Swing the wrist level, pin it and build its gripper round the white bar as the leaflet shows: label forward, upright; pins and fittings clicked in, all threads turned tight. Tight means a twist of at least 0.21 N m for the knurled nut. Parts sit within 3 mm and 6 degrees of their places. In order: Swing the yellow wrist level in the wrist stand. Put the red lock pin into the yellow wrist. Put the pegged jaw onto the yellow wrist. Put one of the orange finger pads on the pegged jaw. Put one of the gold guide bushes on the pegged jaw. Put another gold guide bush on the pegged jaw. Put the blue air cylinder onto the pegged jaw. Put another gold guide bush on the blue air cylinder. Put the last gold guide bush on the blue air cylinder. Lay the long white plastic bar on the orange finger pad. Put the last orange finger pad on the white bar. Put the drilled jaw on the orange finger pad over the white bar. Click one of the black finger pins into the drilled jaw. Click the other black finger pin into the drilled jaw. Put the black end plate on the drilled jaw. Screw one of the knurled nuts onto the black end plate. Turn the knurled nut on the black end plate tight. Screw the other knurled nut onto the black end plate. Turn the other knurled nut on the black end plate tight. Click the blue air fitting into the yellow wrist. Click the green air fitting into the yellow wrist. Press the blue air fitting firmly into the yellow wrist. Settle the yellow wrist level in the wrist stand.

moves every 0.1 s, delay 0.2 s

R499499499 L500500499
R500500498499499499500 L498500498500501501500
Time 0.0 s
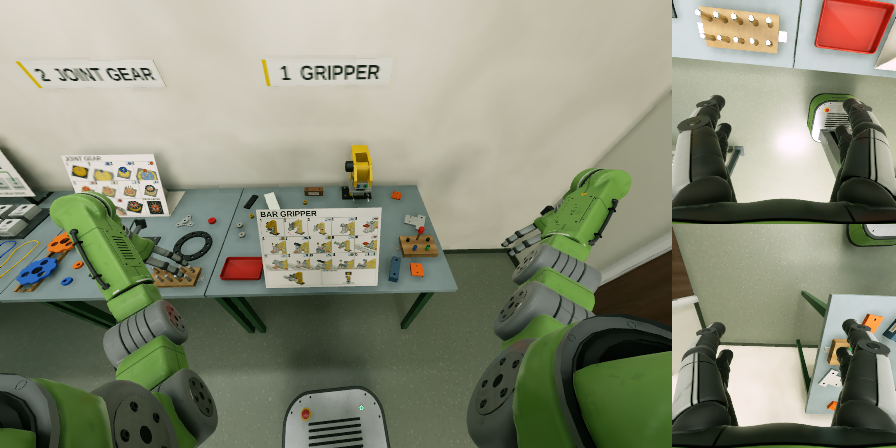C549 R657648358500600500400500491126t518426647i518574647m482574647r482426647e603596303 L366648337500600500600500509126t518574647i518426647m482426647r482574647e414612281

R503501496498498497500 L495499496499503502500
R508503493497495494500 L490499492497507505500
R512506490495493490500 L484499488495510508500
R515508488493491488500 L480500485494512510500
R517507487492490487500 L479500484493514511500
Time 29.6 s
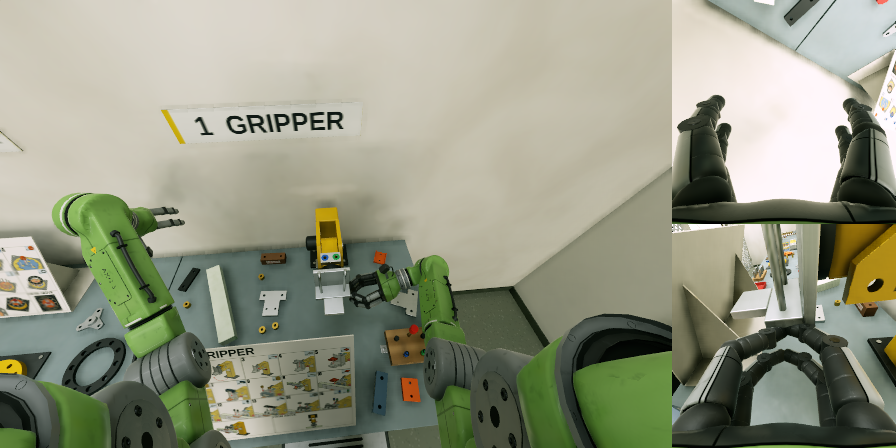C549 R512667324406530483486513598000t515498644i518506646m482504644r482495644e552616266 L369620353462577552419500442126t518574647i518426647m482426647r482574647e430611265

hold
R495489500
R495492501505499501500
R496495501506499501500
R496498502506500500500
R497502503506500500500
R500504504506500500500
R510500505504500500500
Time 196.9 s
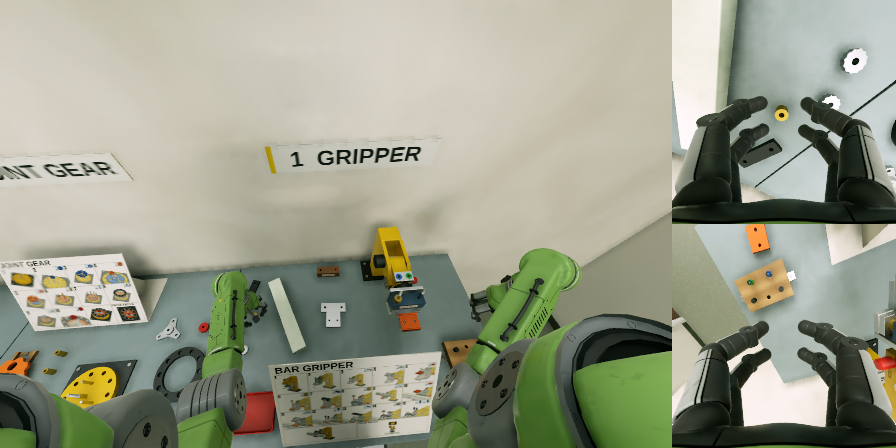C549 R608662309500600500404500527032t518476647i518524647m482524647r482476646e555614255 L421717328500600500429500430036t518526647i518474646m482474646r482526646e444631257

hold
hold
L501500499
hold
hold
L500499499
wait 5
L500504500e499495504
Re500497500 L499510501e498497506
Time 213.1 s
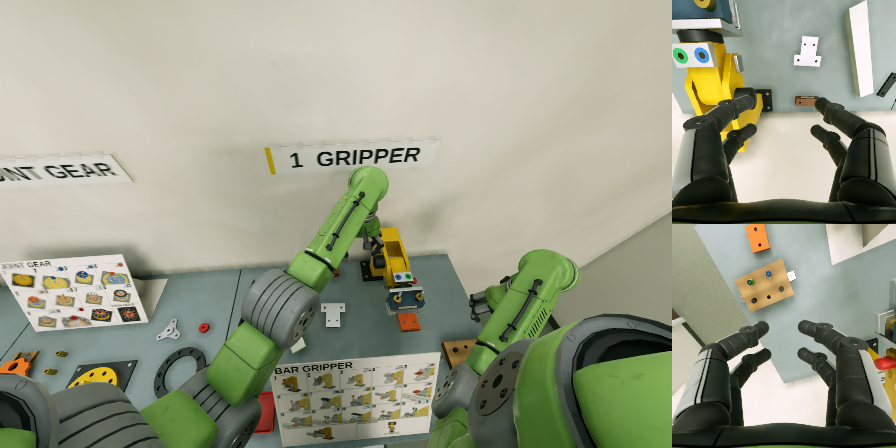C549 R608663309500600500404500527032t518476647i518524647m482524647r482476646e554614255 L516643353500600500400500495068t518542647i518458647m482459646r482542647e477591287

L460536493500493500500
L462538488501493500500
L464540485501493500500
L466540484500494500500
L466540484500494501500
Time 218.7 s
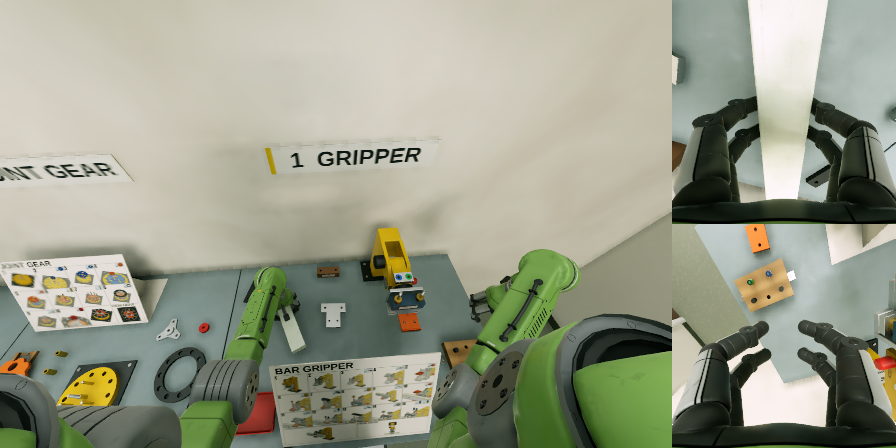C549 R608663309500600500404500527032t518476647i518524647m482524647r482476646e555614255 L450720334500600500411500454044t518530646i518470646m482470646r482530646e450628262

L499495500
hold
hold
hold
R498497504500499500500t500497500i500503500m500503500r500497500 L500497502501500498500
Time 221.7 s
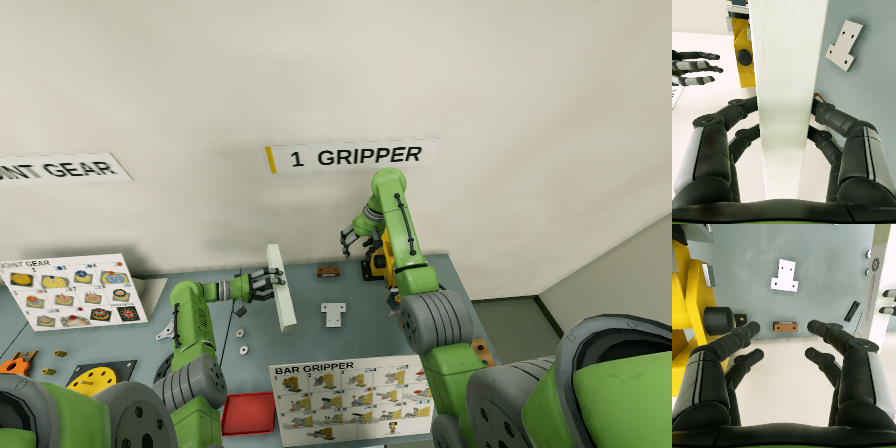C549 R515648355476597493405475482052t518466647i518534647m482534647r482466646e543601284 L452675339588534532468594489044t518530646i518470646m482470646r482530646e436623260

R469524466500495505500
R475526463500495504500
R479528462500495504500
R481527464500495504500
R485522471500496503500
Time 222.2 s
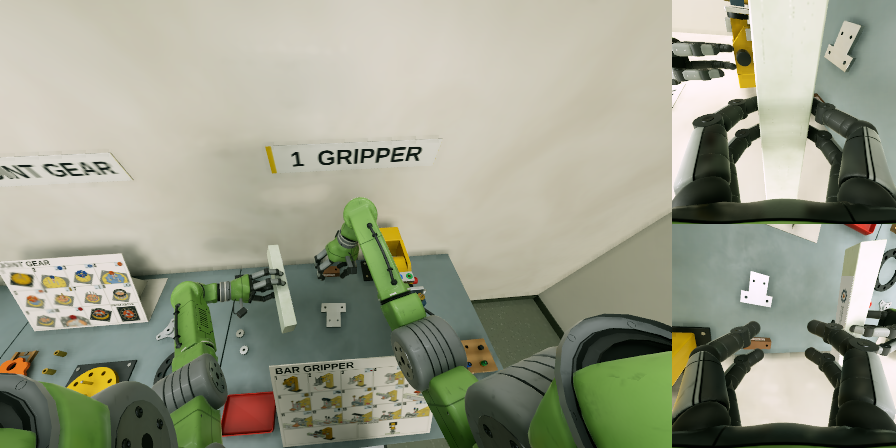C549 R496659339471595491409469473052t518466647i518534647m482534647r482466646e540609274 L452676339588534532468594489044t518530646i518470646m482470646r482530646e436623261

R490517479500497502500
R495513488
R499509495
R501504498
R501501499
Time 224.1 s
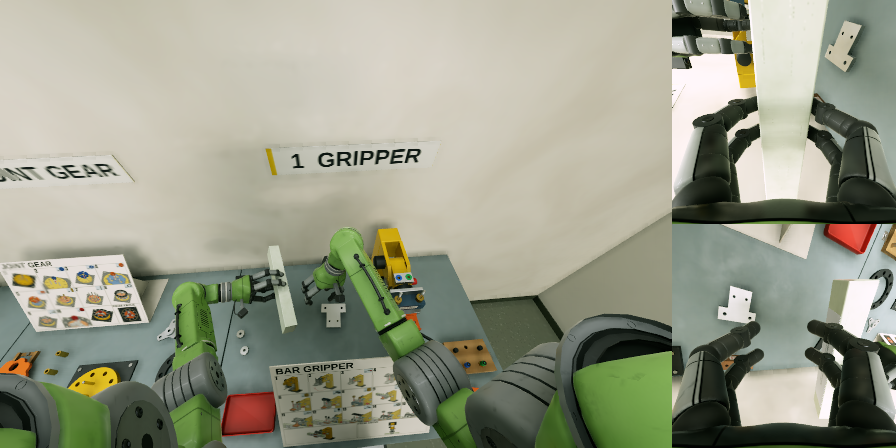C549 R486671327468594489411466468052t518466647i518534647m482534647r482466646e541615265 L452677339588534532468594489044t518530646i518470646m482470646r482530646e436623261

R463488489
R466492489 L501498499
R471497490500500501500
R480507492
R488515494t500503500i500497500m500497500r500502500
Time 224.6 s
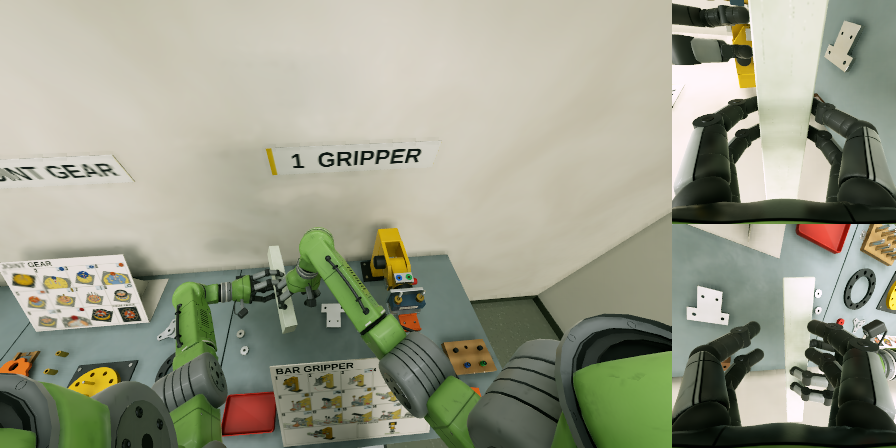C549 R468666322467594488412465468052t518466647i518534647m482534647r482466646e535613267 L453677340588534532468594489044t518530646i518470646m482470646r482530646e436623261

R493517496t500509500i500492500m500492500r500508500
R496515497t500512500i500488500m500488500r500511500
R498511498t500506500i500489500m500489500r500511500
R499507498t500499500i500495500m500495500r500504500
Rt500509497i500491497m500491497r500509497
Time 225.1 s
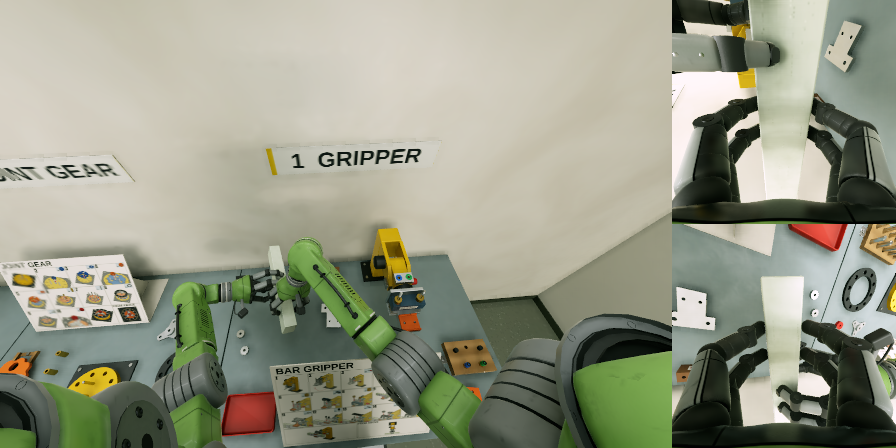C549 R462674320467594488412465468035t518475647i518526647m482525647r482474646e532616268 L452677339588534532468594489044t518530646i518470646m482470646r482530646e436623261

Rt500523492i500473489m500473489r500527489 Li500534487r500463485
R501501498t500534484i500459477m500458477r500543477
Rt500536481i500454472m500454472r500546473
Rt500534482i500455473m500455473r500544474
Rt500533483i500456474m500456474r500543476
Ri500456475
Rt500532484m500456475r500542477
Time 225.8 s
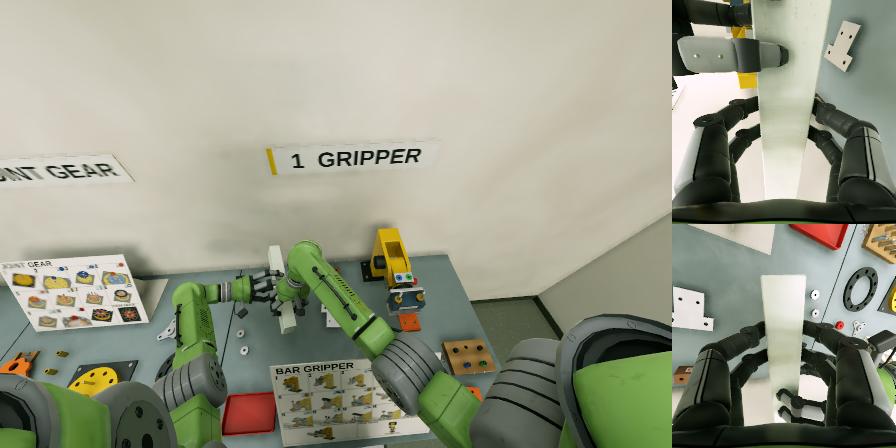C549 R461675320467594488412465469030t518478646i518524646m482523646r482477645e532617268 L452677339589534532468594489044t518531646i518471646m482470646r482531646e436624261

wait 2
L502499499t500486497i500518496m500519495r500480495
Lt500501500i500501500m500501500r500499500
L501498499i500499500m500499500r500501500
Lt500501500i500498500m500498500
Li500497500m500497500r500499500
Lt500500499i500497500m500497500r500500499
Lt500506499i500490500m500491500r500506499
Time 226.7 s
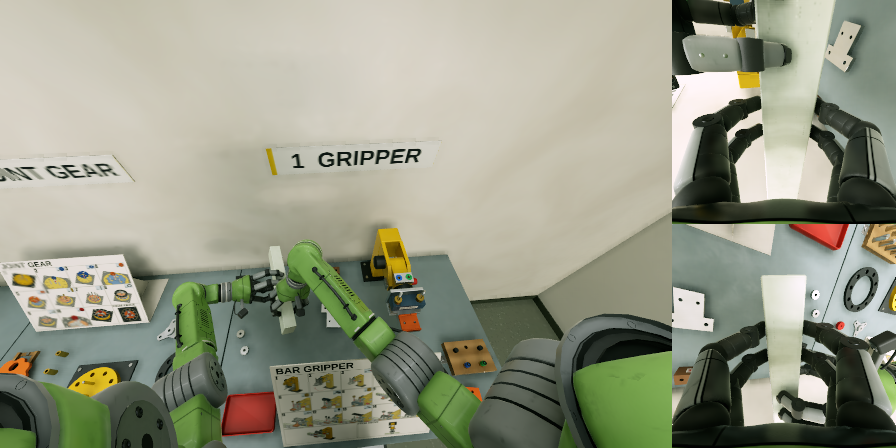C549 R461675320467594488412465469030t518478646i518524646m482523646r482477645e532617268 L452677339588534532468594489050t518536647i518469646m482469646r482535647e436623261

Lt500512499i500486500m500487500r500512499
Lt500512500r500512499
Lt500506501m500493500r500509500
Lt500499501r500501501
Lr500497500
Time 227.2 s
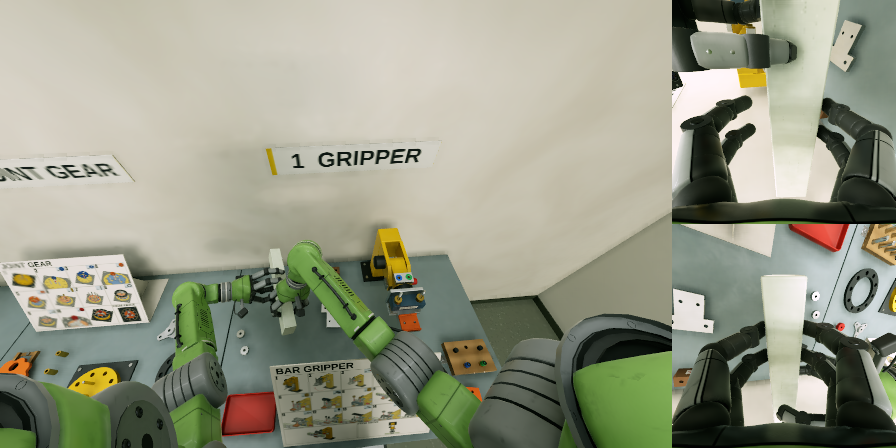C549 R461676319467594487412465469030t519478646i518523646m482523646r482477646e532617268 L452677340588534532468594489077t518549646i518456646m482456646r482548646e436623261

Lr500496500
Lr500498500
hold
Ri500457476m500457475
hold
L498498497
L491495495
L481492492
L470488488
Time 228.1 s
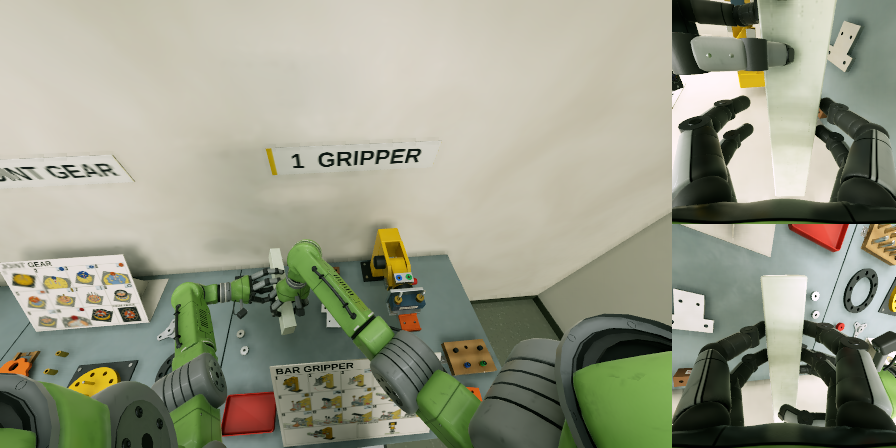C549 R461675320467594487412465469030t519478646i518524646m482523646r482477646e532617269 L451677339588534532468594489076t518546647i518454646m482454646r482546646e436623261

L469487487
L476489490
L486493494
L495497497
hold
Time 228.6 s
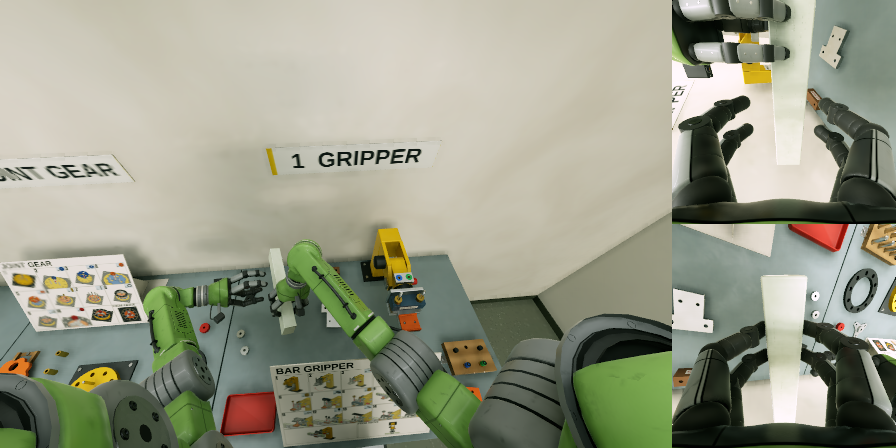C549 R461675320467594487412465469030t519478646i518524646m482523646r482477646e532617269 L438672334588534532468594489076t518546647i518454646m482454646r482546646e431620261

hold
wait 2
R501497499
R501496499
hold
hold
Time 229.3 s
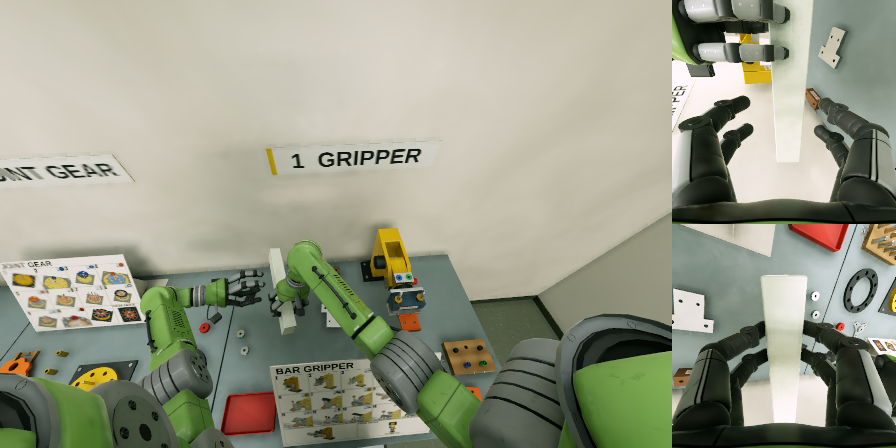C549 R461675320467594487412465469030t519478646i518524646m482523646r482477646e532617269 L437672334588534532468594489076t518546647i518454646m482454646r482546646e430620262

hold
R501495500501502500500 L498498496500500502500
R502493501501505500500 L493497492499501505500
R502489503501510499500 L486495486498502509500
R503487503500514498500 L480494482497502513500
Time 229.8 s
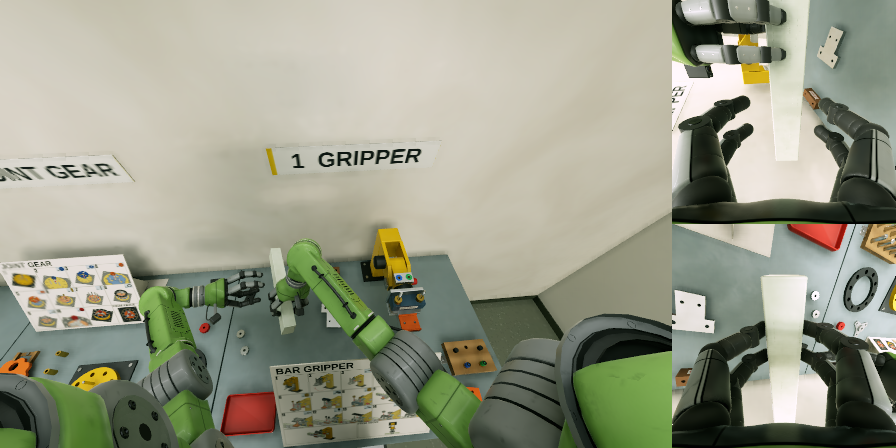C549 R461674320468594487411465471030t519478646i518524646m482523646r482477646e532616269 L436671333588536532466593488076t518546647i518454646m482454646r482546646e430620261

R502484504500516497500 L476493479497503516500
R502484504500518497500t500531485r500542476 L475493477496504517500
R503481505500518497500 L474493477496504517500
R503482505500518497500e498495500 L474493477496504518500
R503483505500518497500e497498501 L474493477496504518500
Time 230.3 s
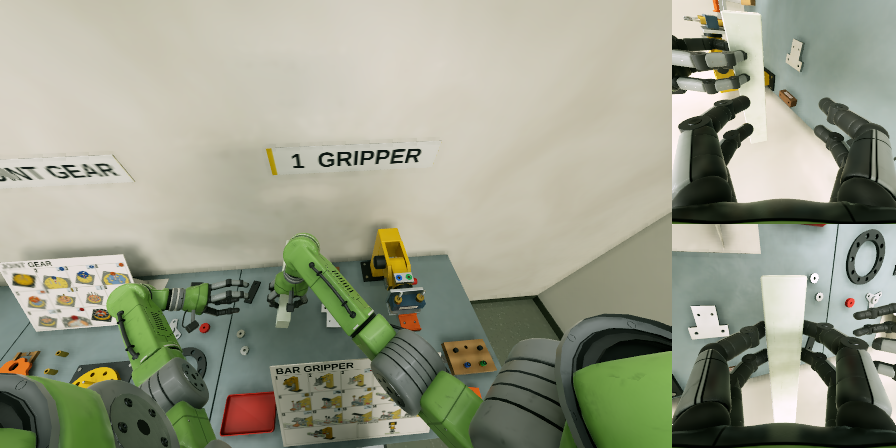C549 R462668323470595494405470498030t519478646i518524646m482523646r482477646e532613268 L424669323577559525443581485076t518546647i518454646m482454646r482546646e432615257

R503484505500518497500e496498502 L474493476496504518500
R502483505500518497500e495496503 L474493476496504518500
R502483505500517496500 L475493477496504518500
R503483504500517496500 L474494477495503518500
R502483504500518496500 L475494476495503517500
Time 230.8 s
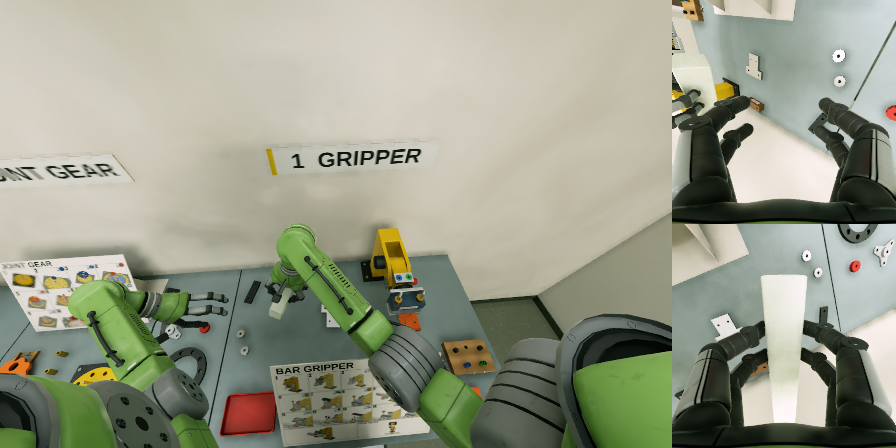C549 R463660326475597500408476530030t519478646i518524646m482523646r482477646e530611269 L409667311555582516419557485076t518546647i518454646m482454646r482546646e434612253

R502483505500518496500 L475494476496504517500
R502483505500518496500 L475494477496504518500
R503483505500518496500 L474494477496503518500
R503483505500518496500 L475494477496503518500
R503483505500518495500 L477495478496504517500
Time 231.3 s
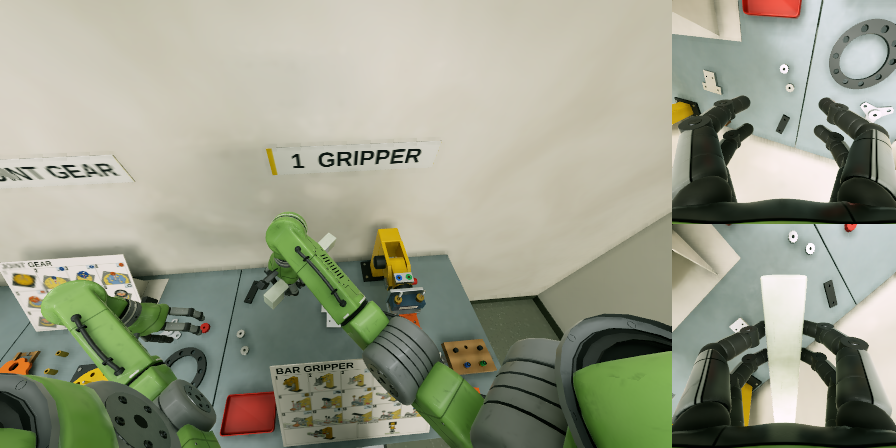C549 R464652329482598504421483560030t519478646i518524646m482523646r482477646e527605271 L394664299527596508405528487076t518546647i518454646m482454646r482546646e438614249

R502483505499517495500 L479496480496503515500
R502484505499517496500 L484497485497502511500
R502483505499518496500 L490497490498502508500
R503483505499518495500 L496498494
R503483504500518495500
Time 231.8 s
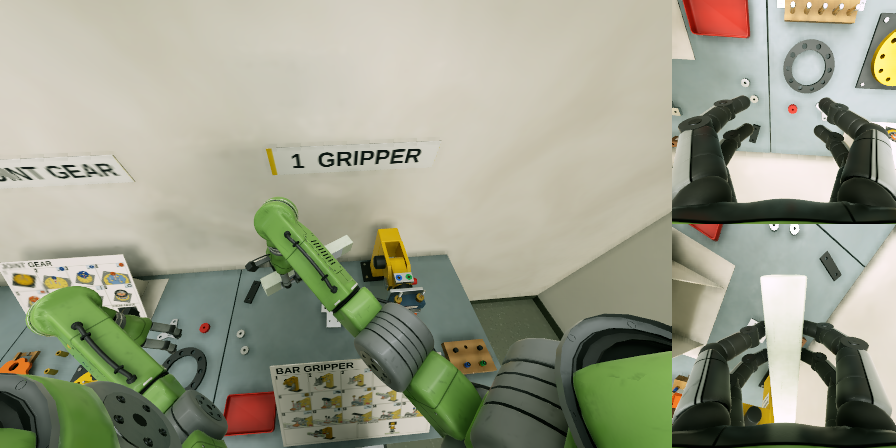C549 R465645333491599505444491583030t519478646i518523646m482523646r482477646e524598275 L382663290502600501400502491076t518546647i518454646m482454646r482546646e441619246

R503484504500518495500
R502483505499517495500
R502484505499517495500
R502485504499515496500
R502489502499511497500
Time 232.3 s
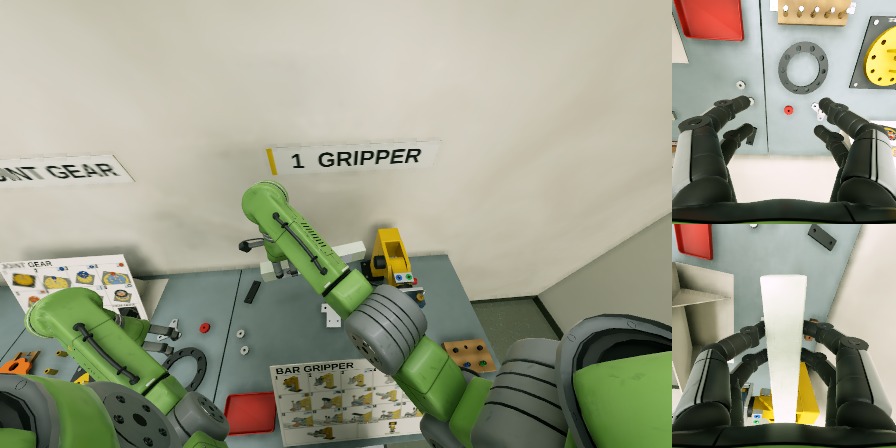C549 R465637336499600503474497596030t519478646i518523646m482523646r482477646e520589279 L381662289500600501400500492076t518546647i518454646m482454646r482546646e442620246

R502492501500507497500
R502495500500504497500
R502496499e495521505
Re497521504
Rt499531485i501457476m501456474r501543475e497524504
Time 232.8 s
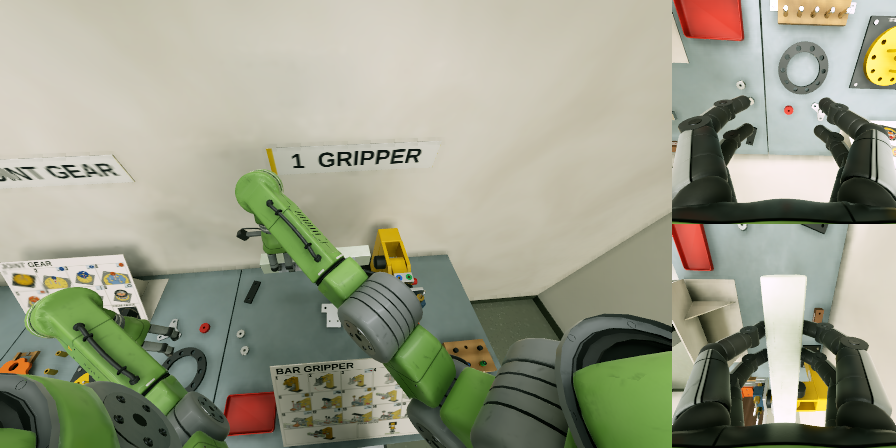C549 R466634337503600501489499599030t519478646i518523646m482523646r482477646e517584281 L381662289500600501400500492076t518546647i518454646m482454646r482546646e442620246

hold
R502498498500500499500
hold
B497495500
B492485500
R503497498 B486474500
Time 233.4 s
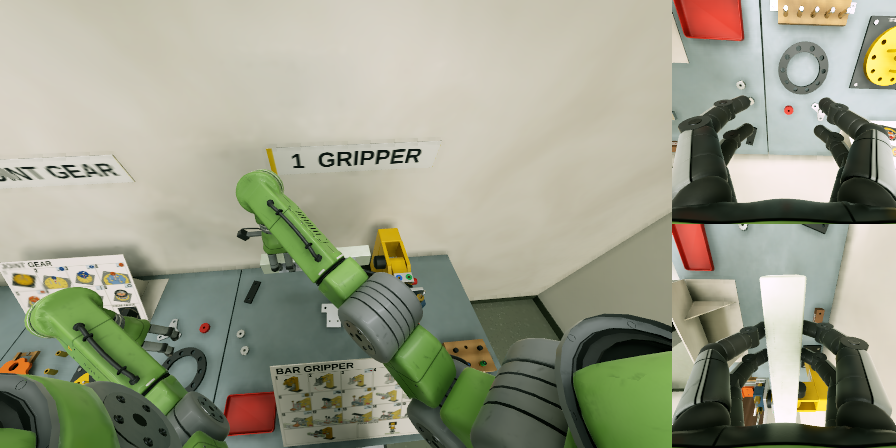C549 R466634337503600501489499599030t518477646i518523646m482523646r482477646e517584281 L381662289500600500400500492076t518546647i518454646m482454646r482546646e442620246

L507496497500500501500 B481465500
B476456499
L505497497 B472449499
B470445499
B469443500
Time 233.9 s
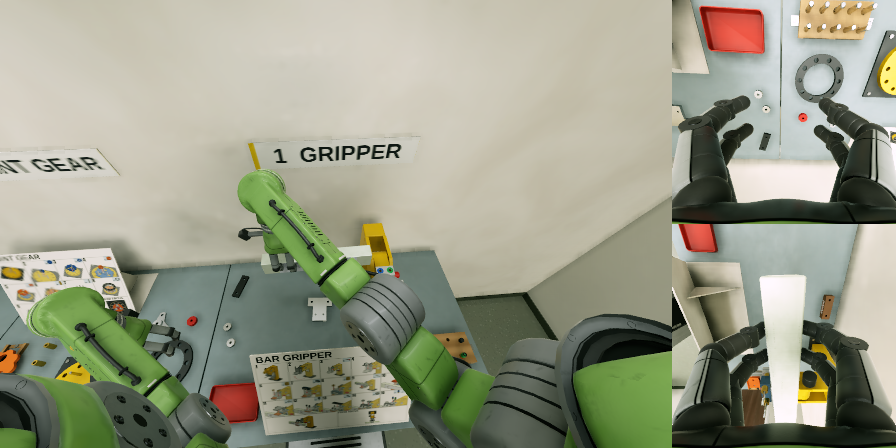C549 R467634337503600501489499599030t518477646i518523646m482523646r482477646e516584282 L382662288500600500400500492076t518546647i518454646m482454646r482546646e441620246

B468442500
B469443500
B471447499
B474452499
B478459499
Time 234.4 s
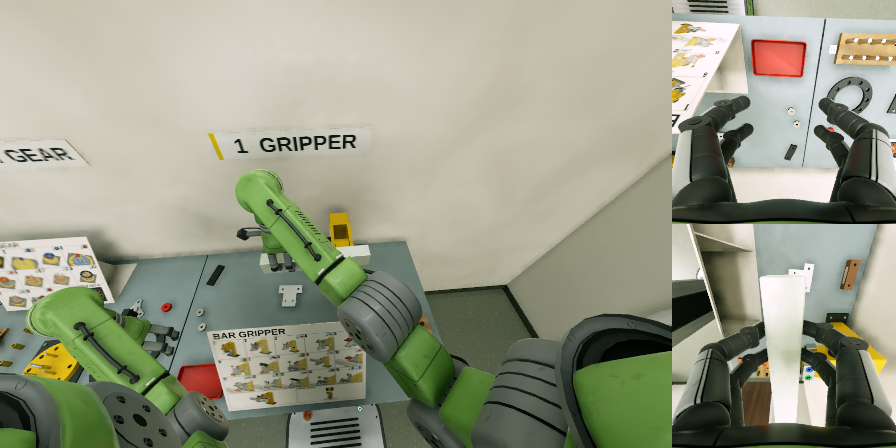C549 R466634337503600501489499599030t518477646i518523646m482523646r482477646e514584283 L381662289500600500400500492076t518546647i518454646m482454646r482546646e439620247

B482468500
B488478500
B494489500
hold
hold
